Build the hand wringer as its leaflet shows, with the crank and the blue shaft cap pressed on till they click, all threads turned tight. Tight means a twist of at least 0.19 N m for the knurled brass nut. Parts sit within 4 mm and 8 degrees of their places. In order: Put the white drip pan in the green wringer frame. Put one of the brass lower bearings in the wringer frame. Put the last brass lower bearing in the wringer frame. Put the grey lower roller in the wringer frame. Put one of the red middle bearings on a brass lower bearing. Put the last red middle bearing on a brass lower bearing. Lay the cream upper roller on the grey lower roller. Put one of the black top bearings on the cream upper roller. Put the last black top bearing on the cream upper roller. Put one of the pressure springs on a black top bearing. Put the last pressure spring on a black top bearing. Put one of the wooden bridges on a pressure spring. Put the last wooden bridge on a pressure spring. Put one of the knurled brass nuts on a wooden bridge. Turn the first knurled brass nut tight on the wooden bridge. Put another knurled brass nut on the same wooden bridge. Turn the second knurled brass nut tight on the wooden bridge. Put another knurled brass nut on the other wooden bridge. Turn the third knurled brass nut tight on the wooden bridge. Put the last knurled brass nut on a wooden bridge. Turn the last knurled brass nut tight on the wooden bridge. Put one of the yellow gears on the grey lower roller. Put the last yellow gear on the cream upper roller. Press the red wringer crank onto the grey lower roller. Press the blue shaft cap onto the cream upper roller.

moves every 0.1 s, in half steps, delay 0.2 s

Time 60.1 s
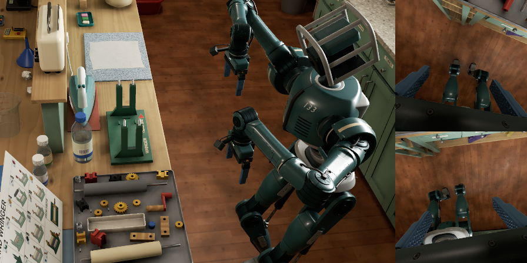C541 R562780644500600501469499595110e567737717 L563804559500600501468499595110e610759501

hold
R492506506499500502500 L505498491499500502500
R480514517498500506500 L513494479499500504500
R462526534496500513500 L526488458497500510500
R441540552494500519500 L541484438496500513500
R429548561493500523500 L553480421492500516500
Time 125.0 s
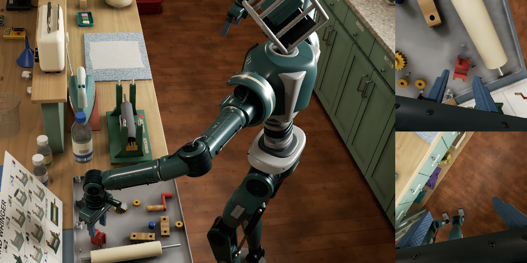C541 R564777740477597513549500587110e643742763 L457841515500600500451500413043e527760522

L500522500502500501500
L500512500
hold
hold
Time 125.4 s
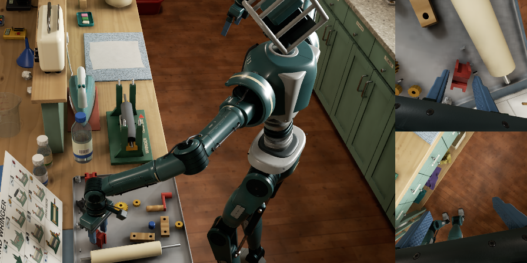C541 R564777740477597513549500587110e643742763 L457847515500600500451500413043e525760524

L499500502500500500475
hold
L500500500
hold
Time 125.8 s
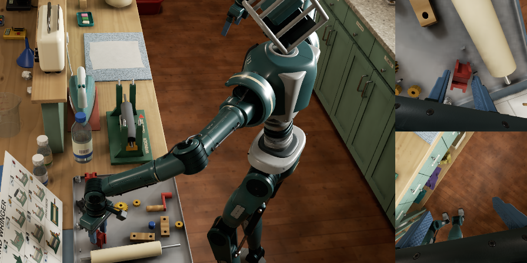C541 R564777740477597513549500587110e643742763 L457847515500600500451500413035e524760524

hold
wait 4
L500492500
L500482500
L499460508497506501500
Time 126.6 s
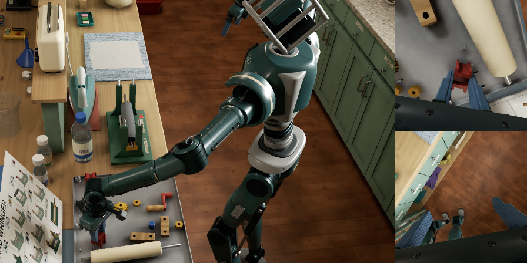C541 R564777740477597513549500587110e643742763 L457847515500600501451501413026e524760524

L500442523499512502500
L501434551500522500500
L501434577500534500500
L502436594498542499500
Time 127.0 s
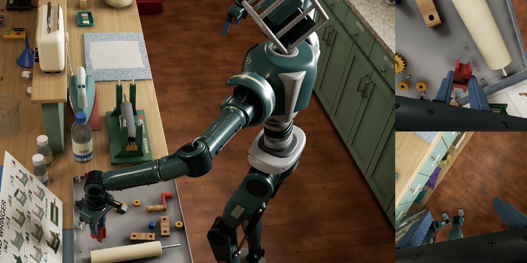C541 R564777740477597513549500587110e643742763 L457840517499600500448500415026e529760522

L505440603498548499500
L503442607500548500500
L503440607501548498500
L503440607501550498500
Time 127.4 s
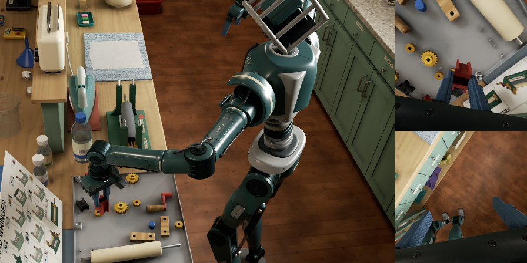C541 R564777740477597513549500587110e643742763 L457826537499600499425499434026e531759521

L503442607500550500500
L503442607500548500500
L503442607500548500500
L503442607501548498500
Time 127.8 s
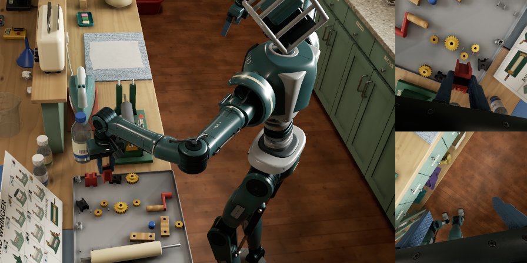C541 R564777740477597513549500587110e643742763 L458813560500600500406499466026e525757524

L503442607501548498500e448470548
L503444607500548500500e448464552
L503444607500548500500
L503452609500548500500
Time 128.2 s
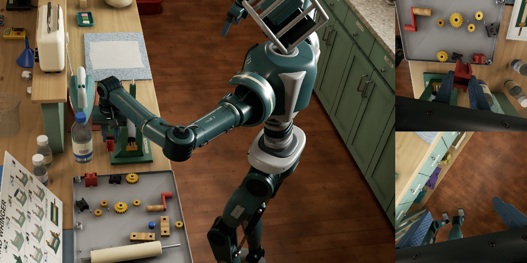C541 R564777740477597513549500587110e643742763 L459801584500600500400500501026e514753533

L501462613500548500500
L502480617500550500500
L503492620500548500500
L503498621503548499500
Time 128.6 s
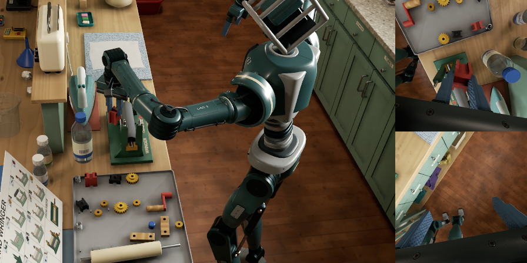C541 R564777740477597513549500587110e643742763 L459790608500600499407500537026e503746547

L502500623503548499500e466482598
L503502621500548500500
L503502621499548502500
L503510621502548501500
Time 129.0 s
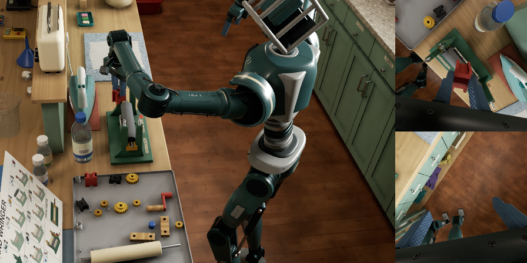C541 R564777740477597513549500587110e643742763 L460789634501600500427501568026e494742567

L503520620502548501500
L503528615500546500500
L500528604500542500500
L500524578502532501500
